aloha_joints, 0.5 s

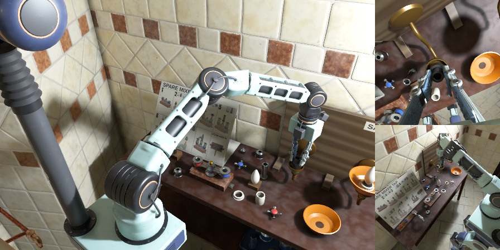R joints -6 67 -56 64 -127 -73 -37, 627 -214 173, -1 1 -100, -14 -99 -1, 27. Torso joints 411. Camera -255 -458 991, 59 53 -61, 64 -77 -6
[-0.106, 1.176, -0.980, 1.120, -2.210, -1.282, -0.654, 0.19, 0.411]

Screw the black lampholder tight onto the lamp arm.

[-0.155, 1.242, -1.118, 1.124, -2.088, -1.337, 0.376, 0.12, 0.411]
